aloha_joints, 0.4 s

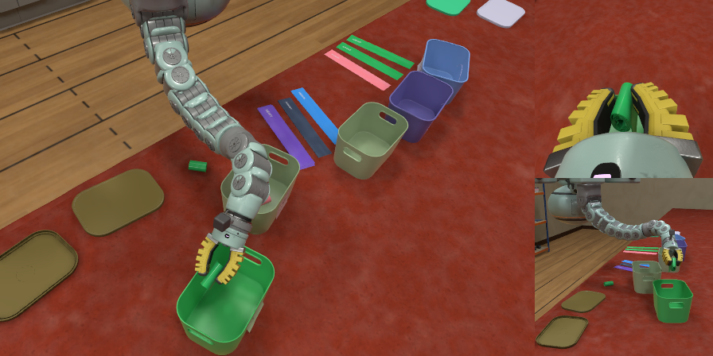R joints -21 20 -10 12 121 26 51, 803 173 276, 77 -34 -53, -36 -93 8, 20. Torso joints 653. Camera 1215 203 1099, -63 7 -78, -1 100 10
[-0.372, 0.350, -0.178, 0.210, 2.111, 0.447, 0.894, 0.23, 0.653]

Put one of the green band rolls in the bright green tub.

[-0.359, 0.353, -0.189, 0.211, 2.104, 0.451, 0.882, 0.20, 0.612]
